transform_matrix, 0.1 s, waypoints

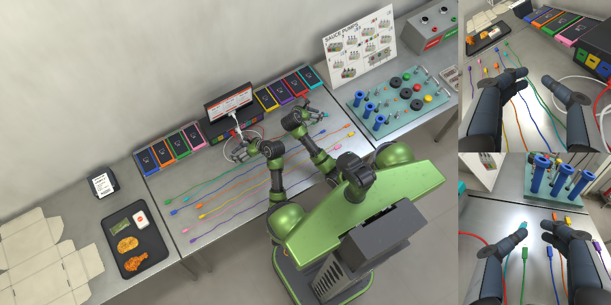R 566 -285 852, -16 -84 -51, -95 -1 32, 20, tips 0 -20 145, 12 18 146, -12 18 146. L 568 195 891, 34 80 -50, 78 -54 -33, 21, tips 0 20 146, 12 -18 147, -12 -18 146. Base. Camera -211 459 2608, 42 -13 -90, -48 -87 -10
right matrix: 0.272 -0.949 -0.161 0.566 -0.538 -0.011 -0.843 -0.285 0.798 0.316 -0.513 0.852; gripper: 0.020; thumb: 0.000 -0.020 0.145; index: 0.012 0.018 0.146; middle: -0.012 0.018 0.146
left matrix: 0.529 0.778 0.339 0.568 0.276 -0.536 0.798 0.195 0.803 -0.328 -0.498 0.891; gripper: 0.021; thumb: 0.000 0.020 0.146; index: 0.012 -0.018 0.147; middle: -0.012 -0.018 0.146
base: 0.000 0.000 0.000

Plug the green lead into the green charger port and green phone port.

right matrix: 0.205 -0.943 -0.264 0.571 -0.567 0.105 -0.817 -0.252 0.798 0.317 -0.513 0.811; gripper: 0.021; index: 0.012 0.017 0.146; middle: -0.012 0.019 0.147
left matrix: 0.479 0.848 0.229 0.558 0.348 -0.423 0.837 0.261 0.806 -0.321 -0.498 0.891; gripper: 0.020
